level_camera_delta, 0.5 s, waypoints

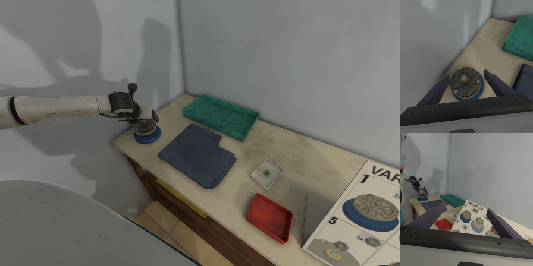R 401 178 -124, -11 13 99, 99 -2 11, 128. L -268 429 534, -11 76 64, 99 4 12, 106. Base. Head 26 44. Camera 528, 0 69 72, 100 0 0

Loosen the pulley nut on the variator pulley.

R500500500500500500500 L506486499480581506479 B500500500
